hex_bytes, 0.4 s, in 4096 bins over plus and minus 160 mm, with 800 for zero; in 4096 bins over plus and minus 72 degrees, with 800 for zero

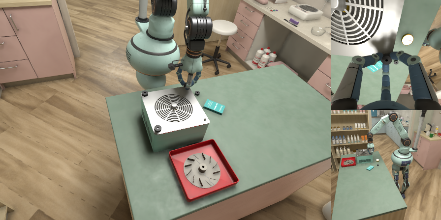R 135 550 659, 0 100 0, 8 0 100, 19, tips 0 -16 146, 16 9 146, -15 9 146. Base. Camera 1560, 5 74 67, 100 -7 0

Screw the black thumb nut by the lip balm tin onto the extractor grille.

8008008448008008C0F87800800800800800800800800800800800800
